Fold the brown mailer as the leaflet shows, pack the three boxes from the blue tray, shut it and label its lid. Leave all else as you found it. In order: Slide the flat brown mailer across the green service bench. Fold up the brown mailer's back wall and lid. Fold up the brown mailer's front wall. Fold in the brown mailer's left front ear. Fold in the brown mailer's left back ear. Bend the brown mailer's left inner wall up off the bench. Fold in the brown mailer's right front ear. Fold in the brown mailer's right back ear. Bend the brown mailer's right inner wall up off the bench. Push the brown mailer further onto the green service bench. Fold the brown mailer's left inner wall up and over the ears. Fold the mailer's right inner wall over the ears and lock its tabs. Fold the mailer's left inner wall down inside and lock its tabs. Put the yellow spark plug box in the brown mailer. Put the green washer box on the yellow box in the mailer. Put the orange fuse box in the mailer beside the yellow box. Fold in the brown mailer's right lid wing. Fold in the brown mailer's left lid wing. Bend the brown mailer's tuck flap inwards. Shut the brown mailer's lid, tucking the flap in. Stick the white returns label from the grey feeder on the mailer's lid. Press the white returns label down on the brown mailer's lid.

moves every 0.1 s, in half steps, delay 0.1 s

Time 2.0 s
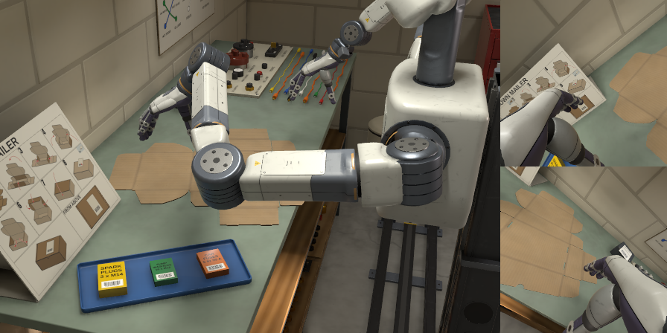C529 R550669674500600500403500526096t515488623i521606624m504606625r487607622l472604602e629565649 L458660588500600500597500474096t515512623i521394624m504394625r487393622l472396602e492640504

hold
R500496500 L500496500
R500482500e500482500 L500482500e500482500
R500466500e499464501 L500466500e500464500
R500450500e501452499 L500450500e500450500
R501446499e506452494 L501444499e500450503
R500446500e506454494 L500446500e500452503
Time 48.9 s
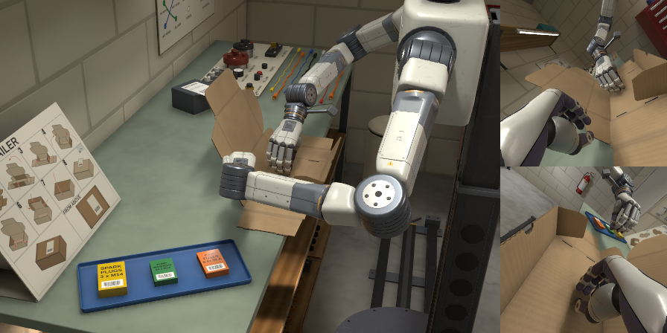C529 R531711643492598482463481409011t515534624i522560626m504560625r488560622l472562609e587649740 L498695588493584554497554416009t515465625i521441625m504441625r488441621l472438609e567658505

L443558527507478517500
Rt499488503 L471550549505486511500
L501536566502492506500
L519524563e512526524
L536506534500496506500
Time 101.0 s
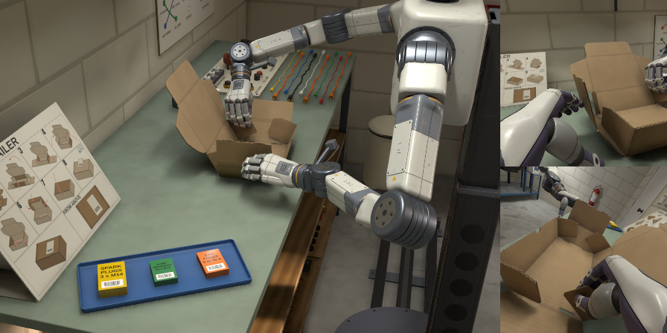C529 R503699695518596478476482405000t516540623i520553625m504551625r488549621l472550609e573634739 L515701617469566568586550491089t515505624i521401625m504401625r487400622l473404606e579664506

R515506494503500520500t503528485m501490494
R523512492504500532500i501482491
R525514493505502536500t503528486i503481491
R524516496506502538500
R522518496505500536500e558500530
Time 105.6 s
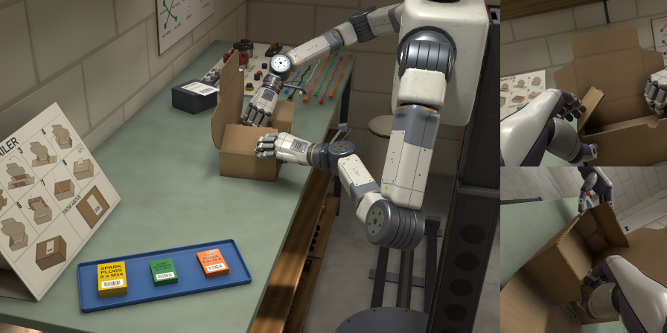C529 R510706693465593488485481403000t516541623i520555625m503550625r488547621l473549609e597636751 L520695636451563560578563497054t516485625i520413626m504418625r487417622l473416609e580680525

L493504504i501503500
hold
Lt499500500
Rt496525487i499479489 Lt500499500
hold
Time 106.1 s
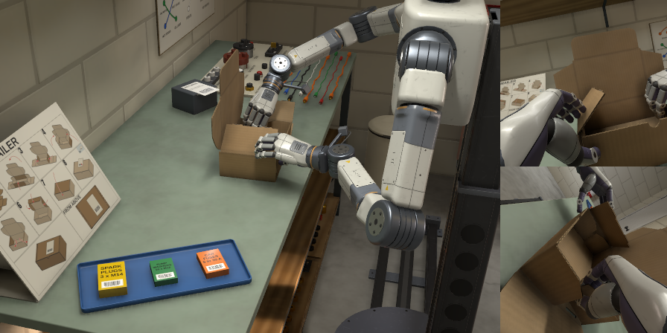C529 R510706693465593488485481403000t516541623i520555625m503550625r488547621l473549609e597636751 L520695636450562560576565497060t515491625i521414625m504417625r487419622l472417610e580680525

L496502507497498495500
Ri498480490 L496498516493496487500t500501500i500502500
L495498522488494485500
L496498526485492483500i500501500
Rt496525488i500479490 L498504523485492483500i501500500m500499500
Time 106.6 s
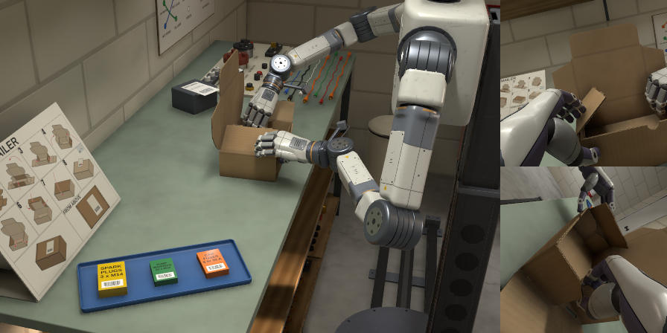C529 R510706693465593488485482403000t515541623i519554625m503550625r488547621l473549609e597636751 L520695638452569555581559497061t515492625i520415625m504417625r487419622l472417610e579682530

R501516502499498498500 L498508523486492485500i501501500
L496512518486494487500t500499500
L495516514489498490500t500498500i500502500m500502501
L494516510494500493500
hold
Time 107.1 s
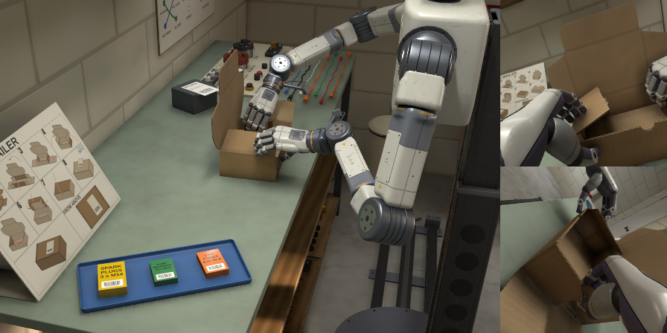C529 R510706693464593487486481403000t515541623i520554625m503550625r488547621l473549609e597637751 L520695640455577545585552497061t515492624i521416625m503415624r487419622l472417610e577685537

L496516507r500501500
hold
hold
L496518507495500495500t500500501m501502501
L496520507490496494500
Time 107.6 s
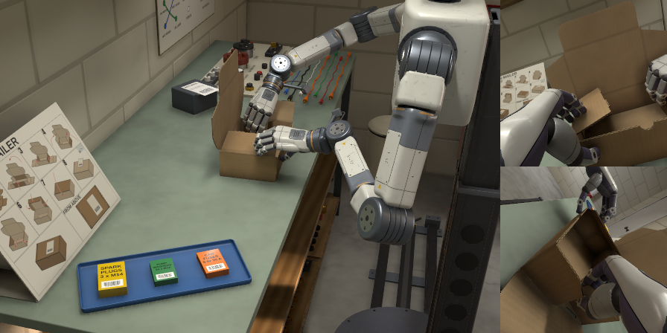C529 R510706693464593488486481403000t515541623i520554625m503550625r488547621l473549609e597637751 L520696640455577544585552497061t515492624i521416625m503415624r487419622l472417610e578685537

R500512500 L496520507486494495500t500501500i500499500e491508521
R498508501 L496520507486494495500t500498500i500501500m500503501r500501500
R498506501498498492500 L496522507486496495500
R496504499499498488500 L495522505488496495500
R494502500498500486500 L495522505492498494500r500501500
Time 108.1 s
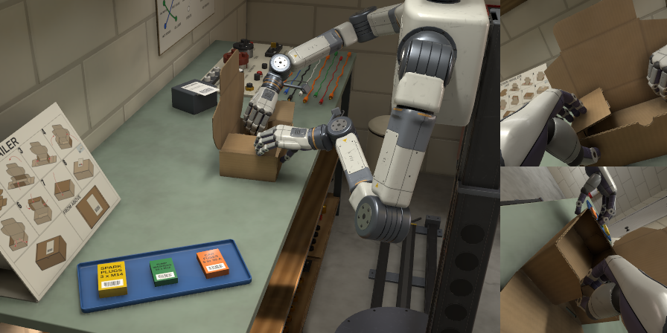C529 R510706693467593487486481403000t515540623i520554625m503550625r488547621l473549609e596636751 L520697641452581534585553496061t515491625i521417625m504414624r487417622l472417610e577687543

R492500500496500486500 L495520503
hold
R494500500 Lr500501500
hold
hold
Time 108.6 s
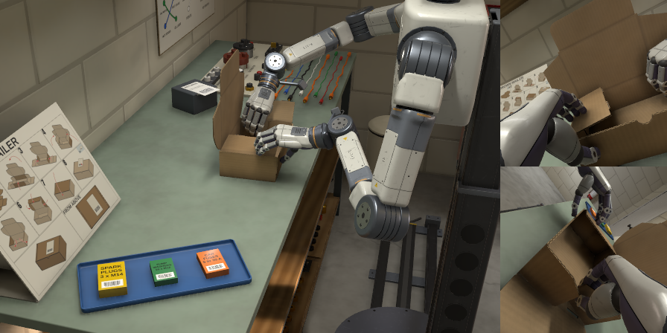C529 R510706693473595486484481403000t515540623i520554625m503550625r488547621l473549609e594636751 L520697641451581532585553496061t515491625i521417625m504413624r487417622l472417610e577688543

R498500501t497520492i500484492m501494497
R500498500t498507498i500494498m500498499r500499500
R501492498t500499500i499501500m500501500r500501500l500501500
R504480499t499498499i498504500m500504500r500504500l500503500
R509444512492500494500t500496499i500505500m500506500r500506500l500505500
R518412528484502488500t500484500i500519500m500521501r499519501l499519501
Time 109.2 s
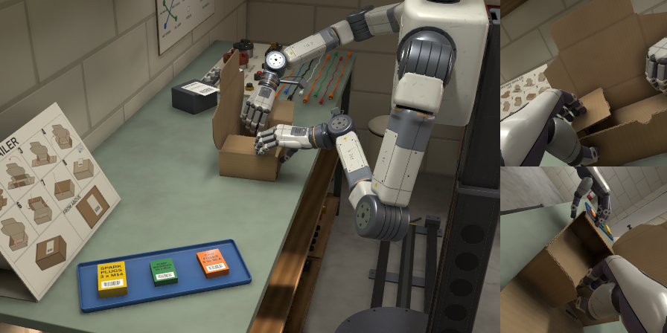C529 R511703693473595485484481403002t515536624i521556625m504552625r488549621l473550608e596634752 L520697641451581532585552496061t515491625i521417625m504413624r487417622l472417610e577688543

R526404551470504479500t500472500i499523500m500530500r499531501l500526502
R537418569458506474500t500473501i499526500m500525501r500533500l499527502
R535436594456504481500i500517500m501515500l500520500 Lr500501500
R533454609463502491500m500509500r501511500l500514498
R531478620471500499500
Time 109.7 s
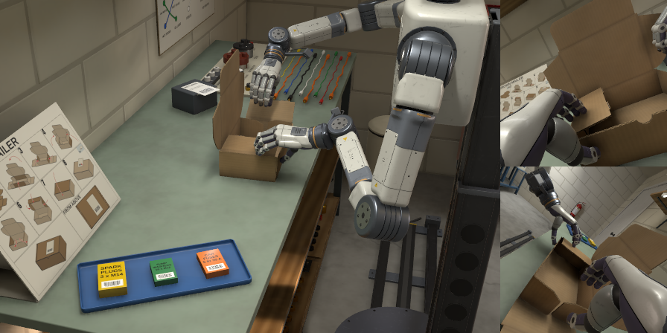C529 R520682708486590459477457413063t515507624i520586625m504583626r487586621l472585611e606629757 L520697641451581532585552496061t515491625i521417625m504413624r487416622l472417610e577688543

R532500622476500502500r500501500
R533530618482500503500m500501500
R533554611486500502500
R534566605488500501500
R532564599490500503500
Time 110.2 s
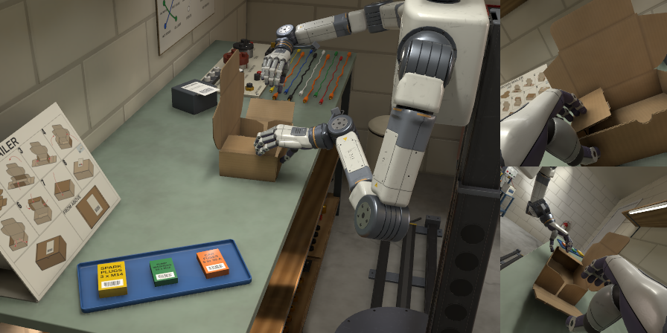C529 R528685735484581444478442422067t515505624i521588625m504588625r487588621l472590609e606634755 L520697641451581532585552496061t515491625i521417625m504413624r487416622l472417610e577688543

R523548571494500502500
R509526535
hold
hold
hold
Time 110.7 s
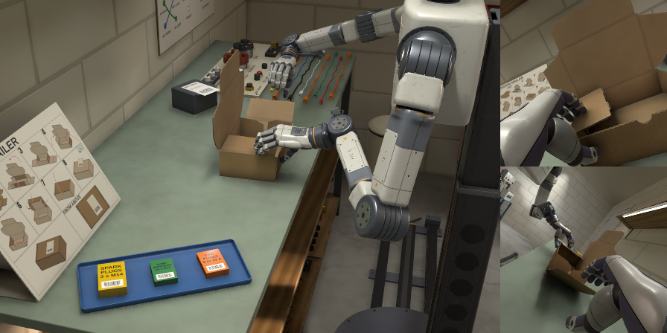C529 R532692747483579441479439424067t515505624i521588625m504588625r487588621l472590609e601638752 L520697641451581532585552496061t515491625i521417625m504413624r487416622l472417610e577688543

hold
R496506501
R494506502
R494506502
hold
hold
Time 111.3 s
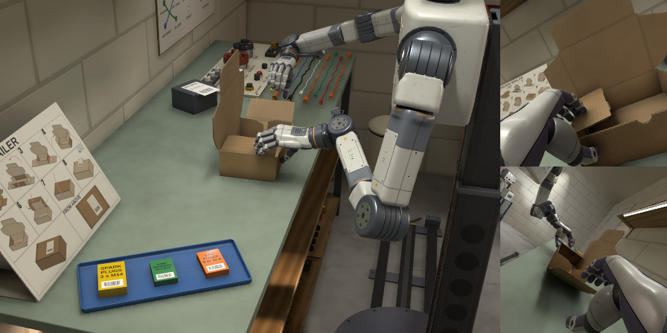C529 R532692747483579441479439424067t515505624i521588625m504588625r487588621l472590609e601638752 L520697641451581532585552496061t515491625i521417625m504413624r487416622l472417610e577688543

hold
R497534490508500498500
R498562476515502494500 L494518500
R496560462511500495500
R492532454500500500500 L495518497
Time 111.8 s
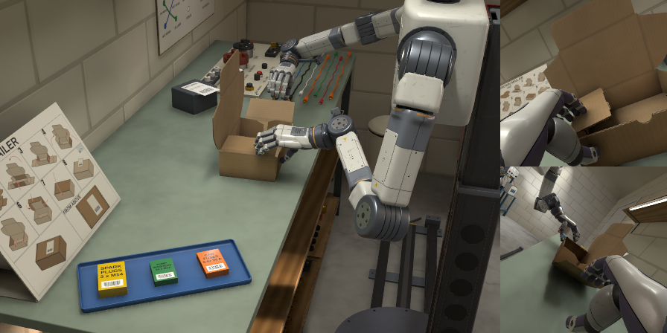C529 R532701742485583447477444420067t515505624i521588625m504588625r487588621l472590609e602640752 L520697641451581532585552496061t515491625i521417625m505413624r488416622l472417610e577687543

R487504450486498504500
R484486446479496506500
R482480441475496507500e495508495 Lr500501500
R483482434478496504500m501503501e499506496
R482480432484496502500m501501501
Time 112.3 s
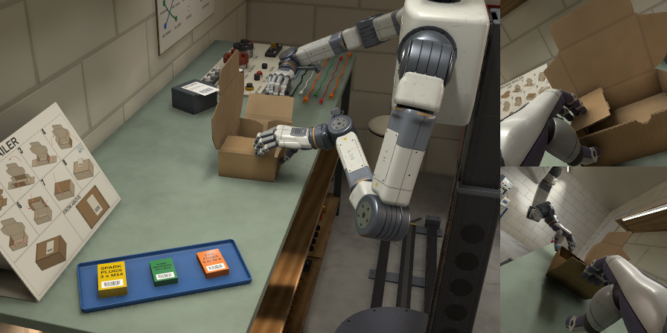C529 R530696730481572433482430431069t515505624i521588625m504590625r487588621l472590609e603642751 L520697641451581532585552496062t515491625i521417625m504411624r487415622l472417610e577687543

R484478440490496501500 Lr500501500
R490478470
R496490491 Lr500501500
hold
hold
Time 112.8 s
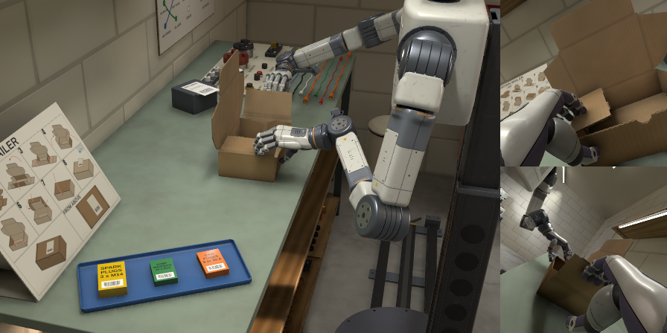C529 R528692722482568429483427434068t515505624i521588625m504588626r487588621l472590609e604641752 L520697640451581532585552496062t515491625i521417625m504411624r487415622l472417610e577687543

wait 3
R498500501
hold
Rm499500500
hold
hold
R495498487498500501500
R491494473496500501500
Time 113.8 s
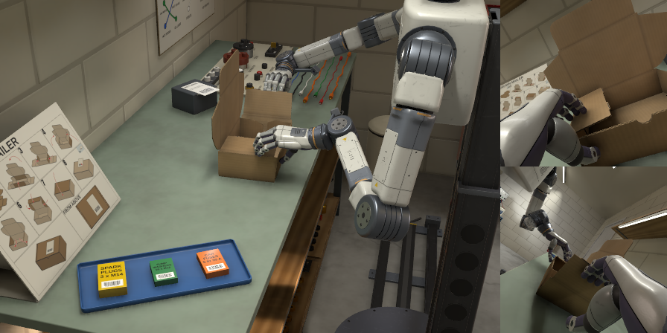C529 R528692722482568429483427434067t515505624i521588625m504588626r487588621l472590609e605641752 L520697640451581532585552496062t515491625i521417625m504411624r487415622l472417610e577687543

R488490464494500502500m501500500
R486488464494502502500
R487488466
R489490468496500501500
R492494479496500501500
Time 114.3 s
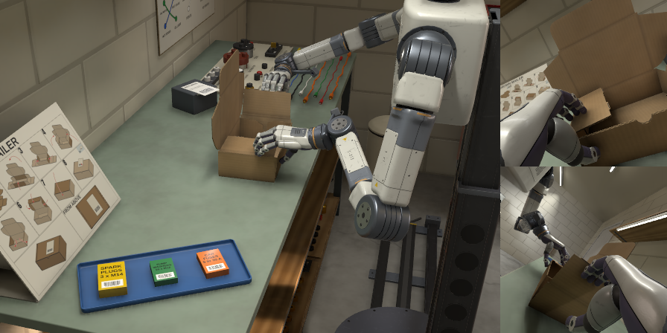C529 R526689713481566427484424436067t515505624i521588625m504588626r487588621l472590609e606642752 L520697640451581532585552496062t515491625i521417625m504411624r487415622l472417610e577687543

hold
hold
hold
R492500477498500499500
R485498452496500499500
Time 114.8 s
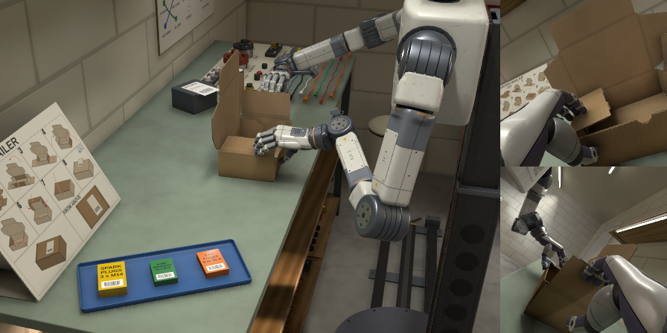C529 R525688710481564426484423438067t515505624i521587625m504588626r487588621l472590609e606642752 L520697640451581532585552496062t515491625i521417625m504411624r487415622l472417610e577687543

R483500434i501501500
R483504434502500499500i501502500
R483514436512500497500
R484522438523500494500
R486536446535500491500
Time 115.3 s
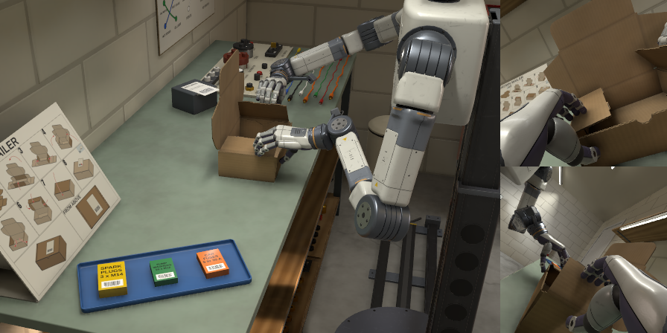C529 R521690694482569430483428433067t515505624i522588626m504587625r487588621l472590609e604643751 L520697640451581532585552496062t515491625i521417625m504411624r487415622l472417610e577687543

R488544456541500489500m499501500
R491534475529500492500i499499500
hold
Rt500503500m500501500
R498506499500500500500t500505500i500499500m500499500r500495500l500495500
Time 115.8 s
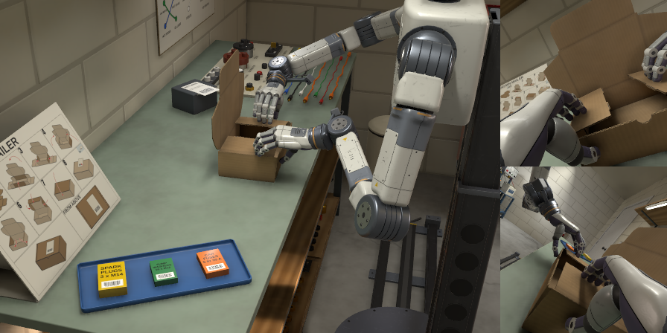C529 R520696689486582445480443421070t515503624i521588625m504588625r487588621l472590609e601640751 L520697640451581532585552496062t515491625i521417625m504411624r487415622l472417610e577687543

Rt500509500i500497500m500498500
hold
Rt500507501i500498500
R494522493523498494500t500508501i500498500m500497500
R493550487562494484500
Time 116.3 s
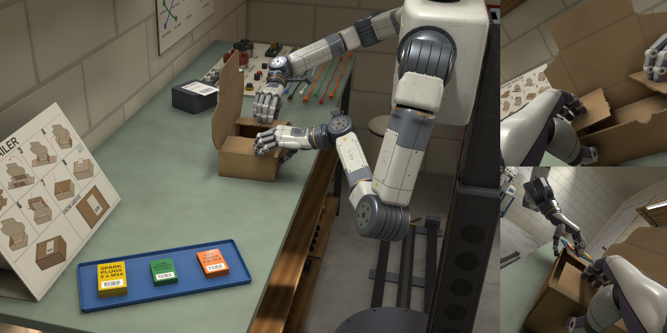C529 R520697689487585449479447417067t515505624i521587625m504588625r487583621l472585609e601639751 L520697641451581532585552496062t515491625i521417625m504411624r487415622l472417610e577687543

R491554488572494481500
R492538494553496488500t501507500i500497500m500497500r500498500l500498500
R496524501531500494500i500496500r500497500
R499518504523500494500m500497500l500498500
R499514504519500495500t500506499i500496500m500496500r500497500l500497500 Lr500501500
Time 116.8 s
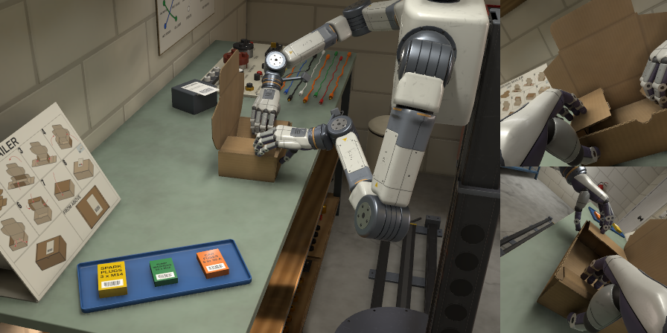C529 R520706689497599488478487403056t515512625i521583625m504584625r487581621l472583609e591631751 L520697640451581532585552496062t515491625i521417625m504411624r487415622l472417610e577687543

R497512505515498496500i500495500m500496500r500496500l500496500
R498510509512500497500t499505499i500494500m500496500r500496500l500496500
R498510509508500498500t499505500i500495500m500496500r500496500l500496500
R498506509506500498500t500505500m500496500r500496500l500497500
R498502509t501505500i500496500m500496500r500496500l500497500
